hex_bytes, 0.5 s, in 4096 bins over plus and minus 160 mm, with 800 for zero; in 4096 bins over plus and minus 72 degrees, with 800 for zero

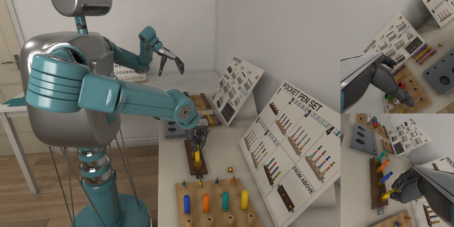R 64 397 628, 2 100 5, 64 -5 77, 8, tips 14 35 125, 23 60 126, 7 56 126. L -14 267 1147, 0 100 0, -100 0 -3, 96, tips 15 12 123, 21 -106 124, 4 -106 125. Base. Camera 492, -3 40 92, 100 7 0

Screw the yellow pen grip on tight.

7F77F77FF810838453CB180C7C68008078268008008687FD800800800800800800000800800800800800800800800800800800800
